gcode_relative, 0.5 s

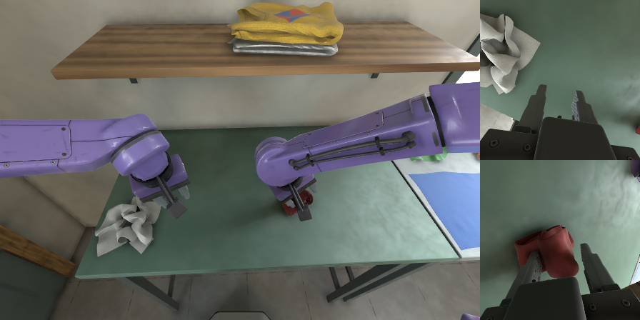R 435 -163 41, 20 -46 -87, 35 -80 50, 59. L 391 151 101, 19 -1 -98, 42 -90 9, 40. Base. Head 0 48. Camera 129 0 518, 67 0 -74, 0 -100 0

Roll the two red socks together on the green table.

T1 G91 G1 X-0.2 Y0.3 Z0.0 A0.0 B0.0 C0.0 S53.2
